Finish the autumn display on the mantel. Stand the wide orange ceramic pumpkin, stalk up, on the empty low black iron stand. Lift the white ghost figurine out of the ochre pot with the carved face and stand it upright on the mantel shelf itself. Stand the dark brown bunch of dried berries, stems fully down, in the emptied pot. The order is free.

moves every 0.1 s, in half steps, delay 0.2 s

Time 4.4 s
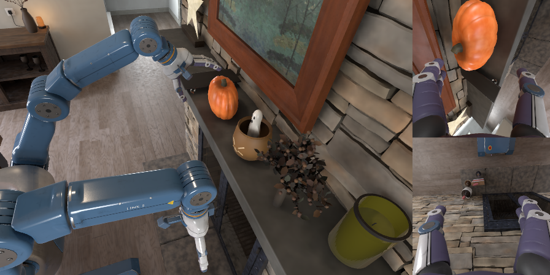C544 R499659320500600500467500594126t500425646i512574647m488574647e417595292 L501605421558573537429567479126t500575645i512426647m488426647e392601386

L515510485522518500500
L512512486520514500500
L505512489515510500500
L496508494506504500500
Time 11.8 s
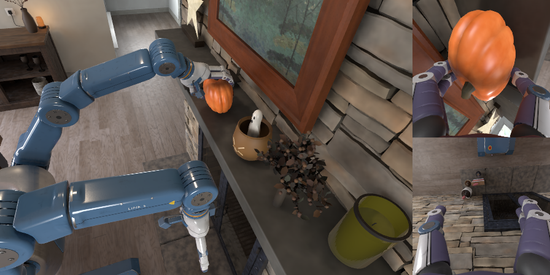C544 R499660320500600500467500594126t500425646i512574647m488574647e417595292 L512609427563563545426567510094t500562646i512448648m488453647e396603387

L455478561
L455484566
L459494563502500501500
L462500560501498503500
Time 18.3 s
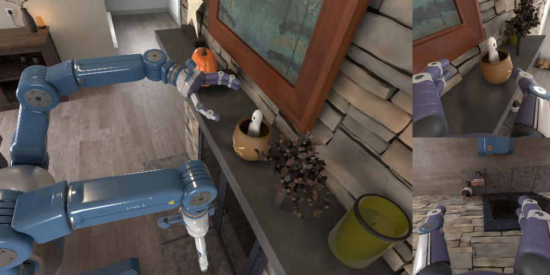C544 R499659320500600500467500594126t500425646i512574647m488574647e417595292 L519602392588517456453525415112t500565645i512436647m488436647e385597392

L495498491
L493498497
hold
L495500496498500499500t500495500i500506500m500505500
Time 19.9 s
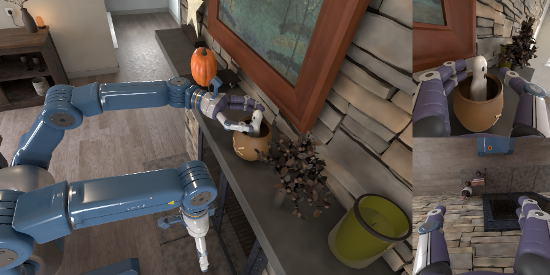C544 R499660320500600500467500594126t500425646i512574647m488574647e417595292 L536602374587499451451500413056t500540645i512467647m488466647e400606385

Lt500495500i500501500m500502500
Lt500495500
hold
L493500497
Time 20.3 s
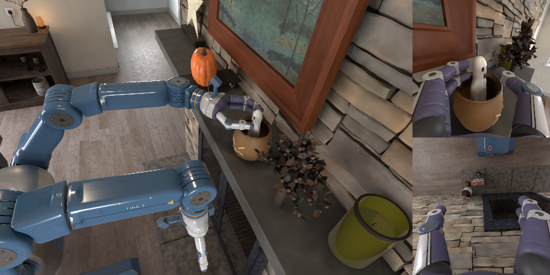C544 R499659320500600500467500594126t500425646i512574647m488574647e417595292 L536602374587499451451500413045t500533645i512471646m488471647e400606385

hold
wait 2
Lt500496501i500505500m500506500
hold
Lt500495500i500505500
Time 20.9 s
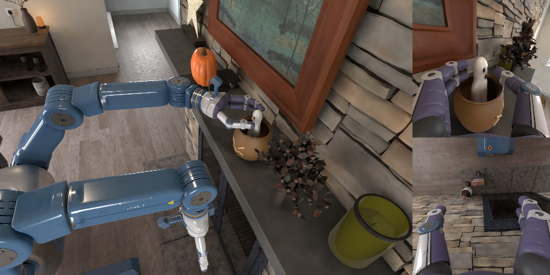C544 R499659320500600500467500594126t500425646i512574647m488574647e417595292 L536602375587499451451500413046t500533645i512469647m488469647e400607385

Lt500494500i500505500m500506500
Lt500494500i500505500m500506500
Lt500494500i500505500m500506500
Lt500494500i500505500m500506500
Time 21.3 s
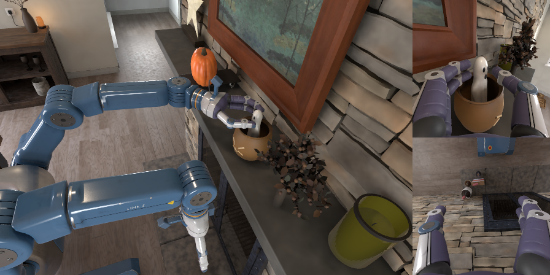C544 R499659320500600500467500594126t500425646i512574647m488574647e417595292 L536602375587499451451500413035t500527646i512475647m488475647e400607385

Lt500494500i500505500m500506500
Lt500494500i500505500m500506500
Lt500500499i500505500m500501499
Lt500495498i500502499m500504498
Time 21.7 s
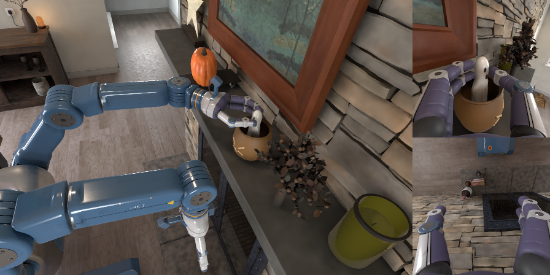C544 R499659320500600500467500594126t500425646i512574647m488574647e417595292 L536602375587499451451500413023t500521646i512480647m488481647e400607385

Lt500490496i500505498m500508497
Lt500485494i500508496m500511496
Lt500485495i500510497m500512496
Li500510497
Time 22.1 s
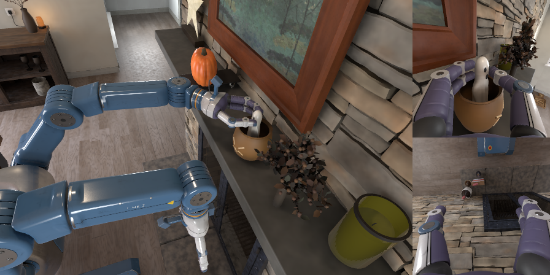C544 R499659320500600500467500594126t500425646i512574647m488574647e417595292 L536602375587499451451500413021t500520646i512482647m488482647e400607385

Lt500487495
hold
hold
L489478495500500500500
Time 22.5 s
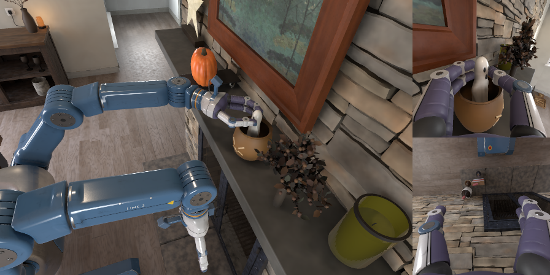C544 R499659320500600500467500594126t500425646i512574647m488574647e417595292 L536602375587499451451500413020t500519645i512482647m488482647e400607385

L487452495500498500500
L483430495498492499500
L476416494497488497500
L472408495497486492500
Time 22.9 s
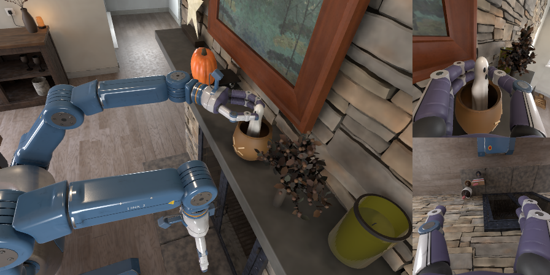C544 R499660321500600500467500594126t500425646i512574647m488574647e417595292 L536593375588499453453500412020t500519645i512482647m488482647e400606385

L468412499497484492500
L463434526500484496500
L458466554502486501500
L458498575501490503500
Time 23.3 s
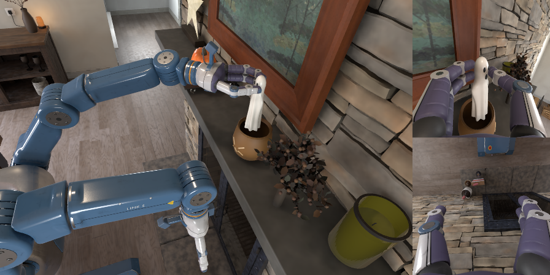C544 R499659320500600500467500594126t500425646i512574647m488574647e417595292 L532575377593495464464500407020t500519645i512482647m488482647e397604385

L463524584502494505500
L469542585502494505500
L475552576
L480560568499496502500
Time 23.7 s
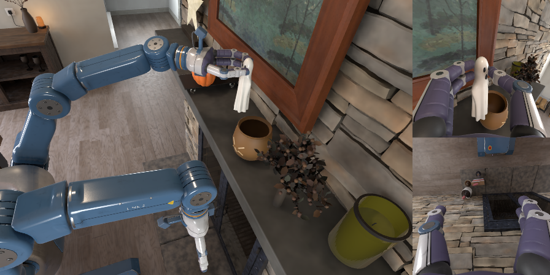C544 R499659321500600500467500594126t500425646i512574647m488574647e417595292 L527577395595498470470500405020t500519645i512482647m488482647e390600391

L482564564
L482564553500496500500
L484564543
L488552523
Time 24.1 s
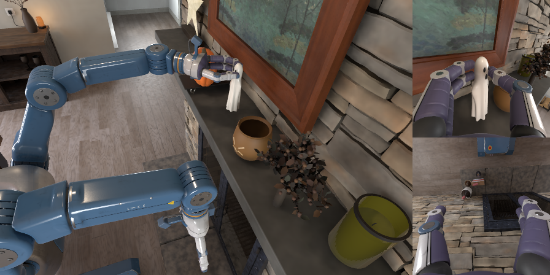C544 R499660320500600500467500594126t500425646i512574647m488574647e417595292 L524590410596498472472500404020t500519645i512482647m488482647e386598398

L492542508
L494526498
hold
hold
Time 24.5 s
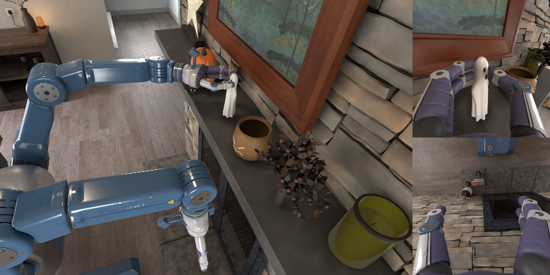C544 R499659320500600500467500594126t500425646i512574647m488574647e417595292 L524600413596498473473500404020t500519645i512482647m488482647e385598400

hold
hold
hold
L493508497
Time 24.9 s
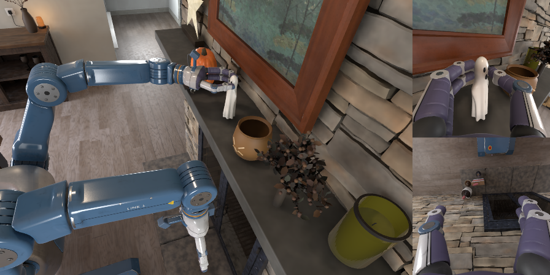C544 R499659320500600500467500594126t500425646i512574647m488574647e417595292 L524600413596499473473500404020t500519645i512482647m488482647e385598400

L493516495
L493518497i500511496
L493512497
L493506497
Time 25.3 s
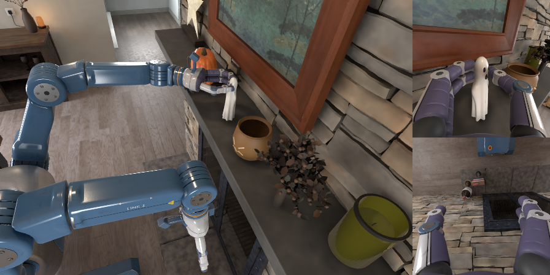C544 R499660320500600500467500594126t500425646i512574647m488574647e417595292 L524602413596499473473500404020t500519645i512482647m488482647e385598400

hold
hold
hold
hold
hold
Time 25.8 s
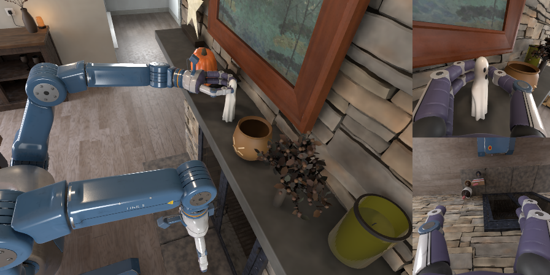C544 R499659320500600500467500594126t500425646i512574647m488574647e417595292 L523603413596498473473500404020t500519645i512482646m488482647e385598400

R499494497506506500500t500511500i500488500m500488500 L494502498t500494498i500505498m500506498
R503488497514514502500t500512500 Lt500499500i500501500m500501500
R506484496523520503500t500511499i500489499m500489499 Lt500502500i500498500m500498500
R509482495524524504500t500508499i500490499m500490499 L493500497t500504500i500496500m500496500
R509482495526526505500t500506500i500489500m500489500 L478500501t500510500i500489500m500488500
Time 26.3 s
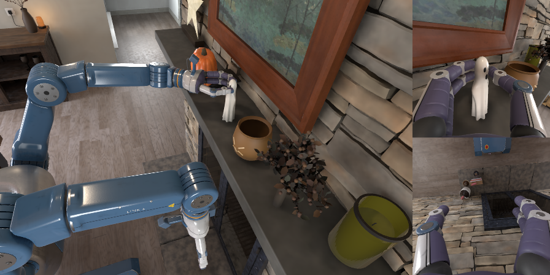C544 R500658321499600507473493596110t500435646i512563647m488563647e418595287 L523603413596498473473500404022t500520646i512481647m488481647e385598400

R508482497528528505500t500506500i500488500m500488500 L459498509t500523499i500478500m500477499
R505480498527526507500t500506500i500488500m500488500 L446490514t500519500i500481500m500481500
R503478497527526507500t500507500i500489500m500489500 L443478513t500512500
R506478496527526507500t500508500i500495500m500495500 L450462511
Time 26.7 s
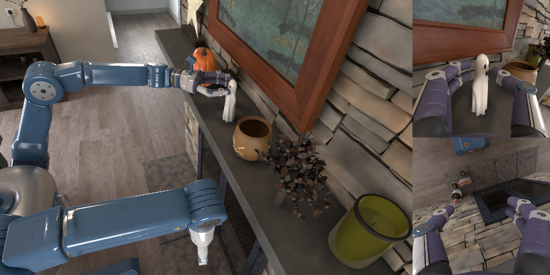C544 R503655321498596527493473596090t500443646i512550647m488550647e420596279 L519604415596499473473500404051t500535646i512467647m488467647e379596401

R509480495527526507500t500509500i500496500m500496500 L463450511
R511480494527526507500t500509500 L475442507
R511480494527526509500t500500501i500496500m500496500 L482440508
R510480496527526509500t500508500i500489499m500489499 L484448506
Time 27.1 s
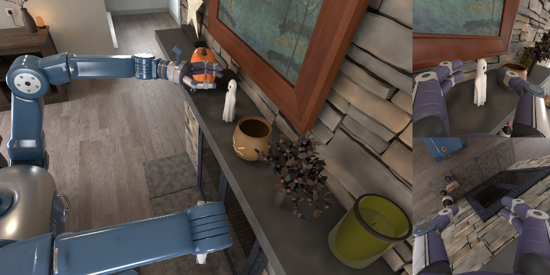C544 R505650321500589546512455588074t500452646i512543647m488543647e421597270 L510595418596498473473500404066t500542646i512459647m488459647e372593403

R508480497528526510500t500502500i500499500m500499500 L485458505501498498500
R509480495528524512500i500502500m500502500 L488474504
R509478493528524512500t500500499
R511478494528524512500 L496498498500500500500
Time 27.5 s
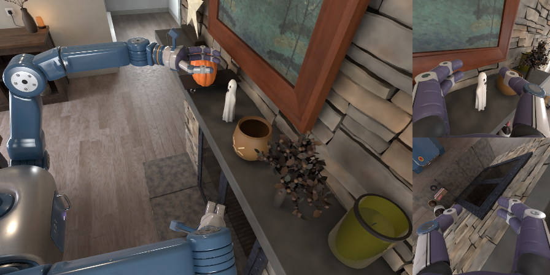C544 R508646321504578562532440573062t500458646i512537646m488537646e422599262 L508585419596498473473500404066t500542646i512459647m488459647e371593403

R513478495528524512500
R513478495527524513500
R513476495528522516500
R514476493528522516500
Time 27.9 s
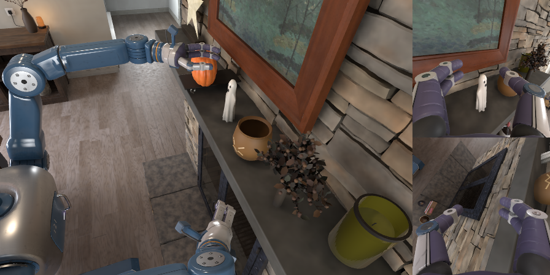C544 R512641321509565576549431553066t500458645i512541646m488541646e422601256 L508585419596498473473500404066t500542646i512459647m488459647e371593404

R515478491528522516500
R515478491528520516500
R516478494528520516500
R518480494527520518500
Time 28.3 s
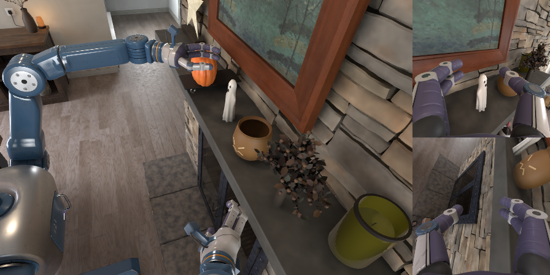C544 R516636320515549586564429529066t500458645i512541646m488541646e423604250 L508585419596498473473500404066t500542646i512459647m488459647e371593404

R518480492528522521500
R518482492526522520500
R518484492525522517500
R518486492525520517500
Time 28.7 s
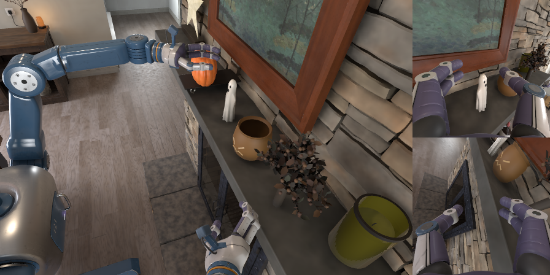C544 R521632320523534591576435505066t500458645i512541646m488541646e423606247 L508585419596498473473500404066t500542646i512459647m488459647e371593404

R520486493526522520500
R522488494526522522500
R522488494524522521500
R519490495522520520500
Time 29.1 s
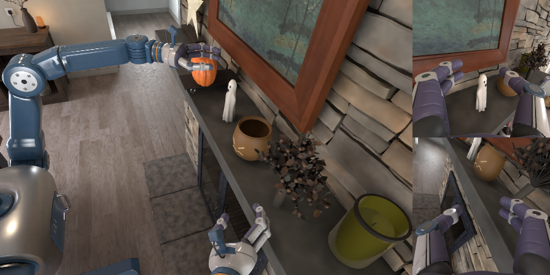C544 R527629319533520592583448482066t500458645i512541646m488541646e424607245 L508585419596498473473500404066t500542646i512459647m488459647e371593404

R517490496521520517500
R513492495518516514500
R509492495514514512500
R504494495508508508500
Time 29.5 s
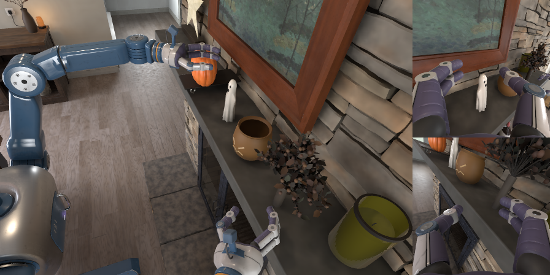C544 R532627319542512590586462465066t500458645i512541646m488541646e424608245 L508585419596498473473500404066t500542646i512459647m488459647e371593404

R498496495
hold
hold
hold
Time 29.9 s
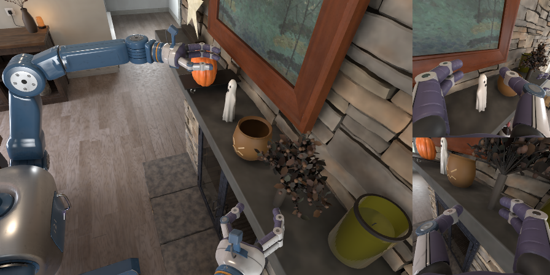C544 R534626319546508588586470458066t500458645i512541646m488541646e424607245 L508585419596498473473500404066t500542646i512459647m488459647e371593404

hold
R492496492 L493498497
R490496492
hold
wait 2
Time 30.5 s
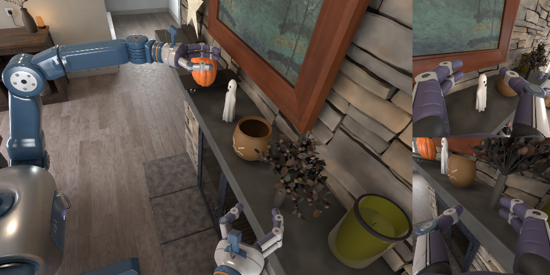C544 R533626319546508588586470458066t500458645i512541646m488541646e423607244 L508585419596498473473500404066t500542646i512459647m488459647e371593403

R498496495501502503500t500501500i500499500m500499500
R503492497506508507500t500508500i500493500m500493500
R509486499511516511500i500494500m500494500
R512478503515522515500t500504500i500496500m500496500
R515474506518524518500t500505500i500495500m500495500
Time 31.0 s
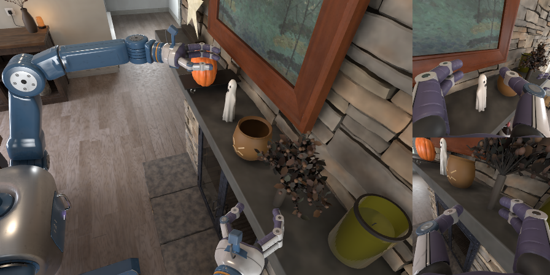C544 R535625319549507587585474454060t500461645i512538646m488538646e423607245 L508585419596498473473500404066t500542646i512459647m488459647e371593403

R518474510518526518500t500504500i500495500m500495500
R522476514516524518500t500504500i500495500m500495500
R528478521514520514500t500508499i500494499m500494499
R533480529509516510500t500517496i500487497m500487497
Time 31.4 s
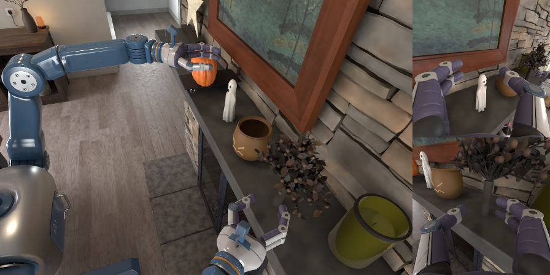C544 R539621321561505579579489440050t500466645i512533647m488533647e421603249 L508584419596498473473500404066t500542646i512459647m488459647e371593403

R531486530505510504500t500504500i500497500m500497500
R523494527t500495501i500503501m500503501
R510498513
R500498500 L493498495
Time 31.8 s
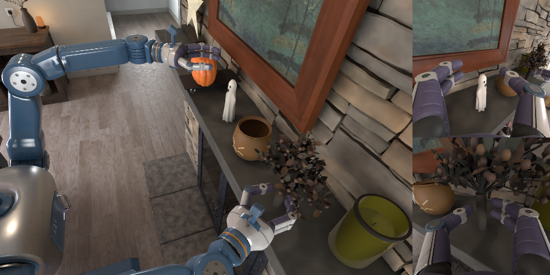C544 R546617327569505572572500431028t500479643i512524645m488524645e423600261 L508585419596498473473500404066t500542646i512459647m488459647e371593403

hold
hold
R494496493t500504500i500495500m500495500
R496494494
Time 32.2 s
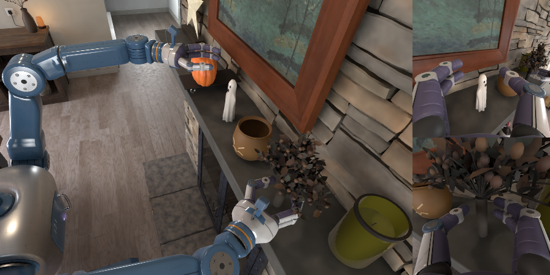C544 R548617329569504572572500431044t500469645i512530647m488530647e425600264 L508585419596498473473500404066t500542646i512459647m488459647e371593403

R498494495t500504500i500495500m500495500
Rt500504500i500495500m500495500
Rt500504500i500495500m500495500
Rt500504500i500495500m500495500
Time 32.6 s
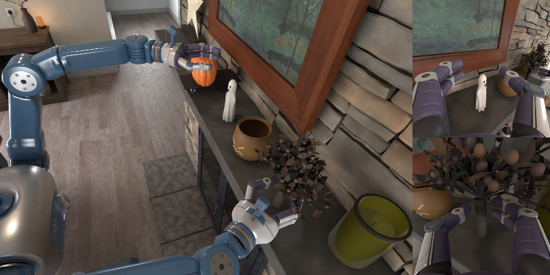C544 R548616329569504572572500431035t500473645i512525647m488525647e425600263 L508585419596498473473500404066t500542646i512459647m488459647e371593403

Rt500504500i500495500m500495500
Rt500504500i500495500m500495500
Rt500504500i500495500m500495500
Rt500504500i500495500m500495500
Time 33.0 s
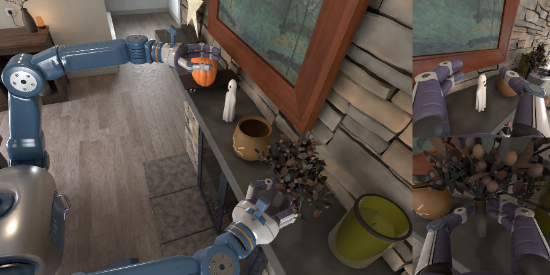C544 R548616329569504572572500431024t500478645i512519647m488519647e425600263 L508585419596498473473500404066t500542646i512459647m488459647e371593403

Rt500500501i500499500m500499500
Rt500505498i500496498m500496498
Rt500510496i500493497m500493497
Rt500514494i500491496m500491496
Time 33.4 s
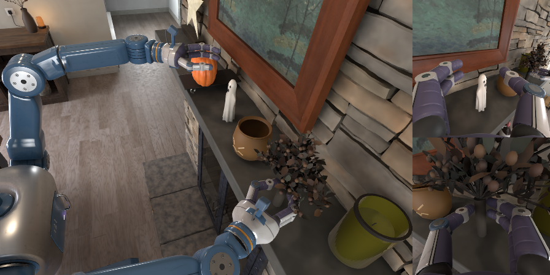C544 R548616329569504572572500431021t500479646i512517647m488517647e425600263 L508585419596498473473500404066t500542646i512459647m488459647e371593403

Rt500512495i500491497
Rt500512496i500490497m500490497
hold
R495494496
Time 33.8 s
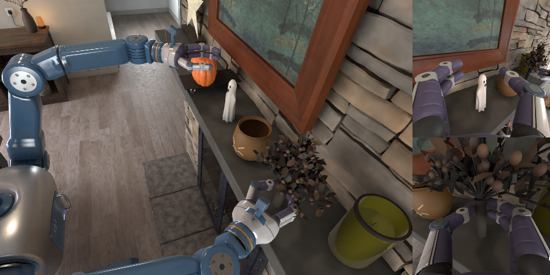C544 R548616329569504572572500431018t500481644i512517646m488517646e425600263 L508585419596498473473500404066t500542646i512459647m488459647e371593403

R494476498
R493456501
R488436514
R482426532
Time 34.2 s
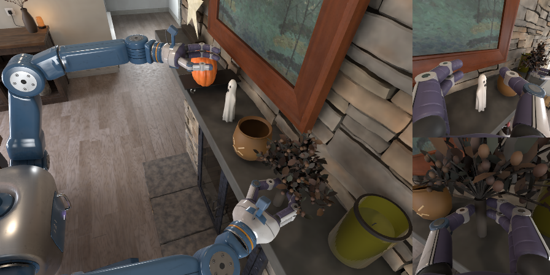C544 R548615329569504572572500431018t500481645i512517647m488516647e424600264 L508585419596498473473500404066t500542646i512459647m488459647e371593403

R479428550
R476432562
R473442569
R472452571
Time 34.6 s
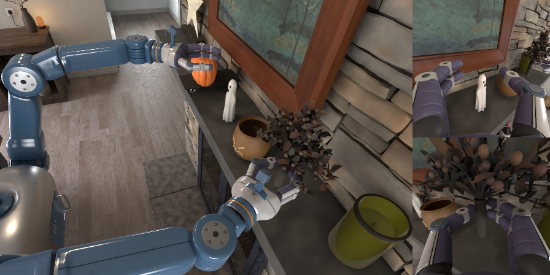C544 R546599337569505572572500430018t500481645i512517647m488516647e421596274 L508584419596498473473500404066t500542646i512459647m488459647e371593403

R473458575
R471466579
R471480579
R473494575
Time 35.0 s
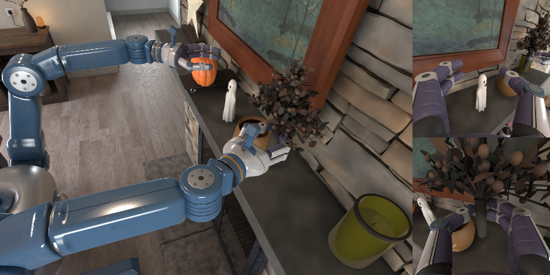C544 R542590351570505572572500430018t500481645i512517647m488516647e418595284 L508585419596498473473500404066t500542646i512459647m488459647e371593403

R478504562
R481508546500500500500
R486506522
R490502504
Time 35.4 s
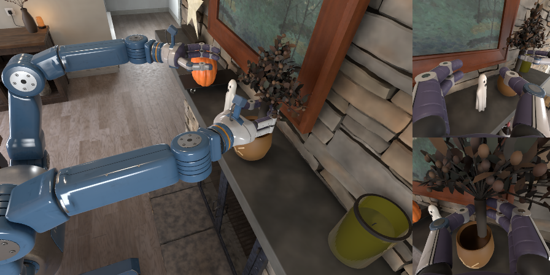C544 R538588367570505572572500430018t500481645i512517647m488516647e416595295 L508585419596498473473500404066t500542646i512459647m488459647e371593403

hold
hold
R492522503505498498500
R491540511509498495500
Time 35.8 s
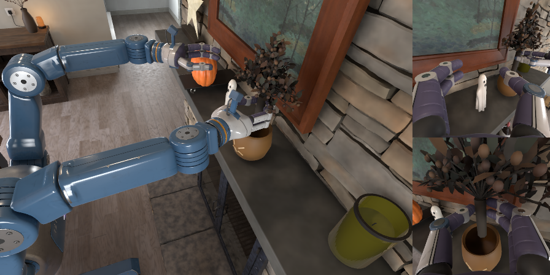C544 R537588371570505571572500430018t500481645i512517647m488516647e415596298 L508585419596498473473500404066t500542646i512459647m488459647e371593403

R491544511514500493500
R491538507520500489500
R493532501522500490500
R494524498519502491500
